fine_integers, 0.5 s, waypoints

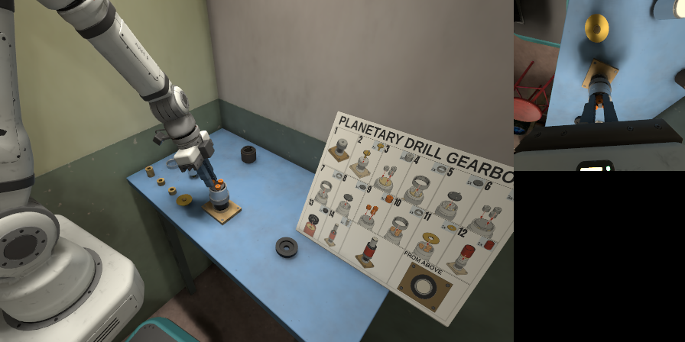R 439 -77 115, 9 -28 -96, 95 30 0, 13. Base. Camera 35 -482 593, 66 42 -63, 51 -86 -3
43890,-7720,11500,17056,23313,-2536,1269,0,0,0

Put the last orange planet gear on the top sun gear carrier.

43880,-7730,11440,17056,23314,-2537,2769,15,0,0
